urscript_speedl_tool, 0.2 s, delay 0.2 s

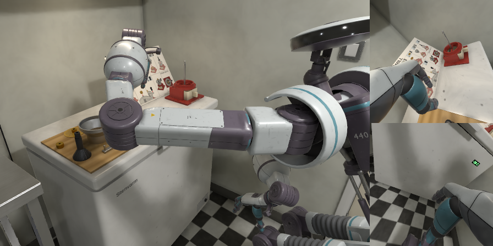R 291 907 795, 0 100 0, -64 0 77, 119, tips 21 -14 152, 30 130 154, 6 130 155. L -193 392 1153, -8 100 4, -2 4 -100, 21, tips 22 -29 153, 22 -87 155, 9 -54 92. Base. Camera 1428, 0 47 88, 100 -1 0

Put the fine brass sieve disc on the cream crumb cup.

speedl(in_tool([0.000, 0.000, 0.000, 0.00, 0.00, 0.00]), a=5) # right
rq_move(0) # right
set_thumb([0.000, 0.000, 0.000]) # right
set_index([0.000, 0.000, 0.000]) # right
set_middle([0.000, 0.000, 0.000]) # right
speedl(in_tool([-0.215, 0.101, -0.016, 0.01, 0.35, -0.56]), a=5) # left
rq_move(210) # left
set_thumb([0.000, 0.000, 0.000]) # left
set_index([0.000, 0.000, 0.000]) # left
set_middle([0.000, 0.000, 0.000]) # left
set_base([0.000, 0.000, 0.00])
